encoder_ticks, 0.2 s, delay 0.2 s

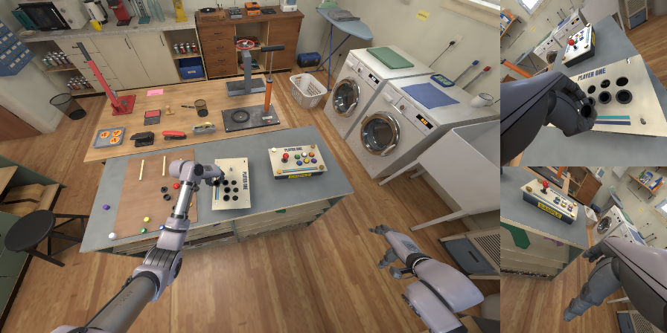R joints -30 65 126 28 -50 44, 399 -420 194, 0 0 -100, 100 0 0, 96, tips 15 -12 123, 26 105 124, 5 106 125, -16 106 122, -40 102 103. L joints 22 9 84 35 -81 -45, 570 255 112, 0 0 -100, -69 72 0, 26, tips 15 -26 124, 22 -68 126, 5 -66 125, -12 -42 56, -28 -39 51. Torso joints 775. Base. Head 11 57. Camera 228 14 855, 53 11 -84, 20 -98 0
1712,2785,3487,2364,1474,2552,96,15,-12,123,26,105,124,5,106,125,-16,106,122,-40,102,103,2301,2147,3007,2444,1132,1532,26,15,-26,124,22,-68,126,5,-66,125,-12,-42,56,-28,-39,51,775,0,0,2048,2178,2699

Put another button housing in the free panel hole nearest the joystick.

1712,2784,3487,2365,1474,2551,96,15,-12,123,26,105,124,5,106,125,-16,106,122,-40,102,103,2368,2030,2905,2312,1189,1567,12,17,-47,118,21,-55,122,5,-57,122,-12,-42,56,-27,-39,51,775,0,0,2048,2177,2700
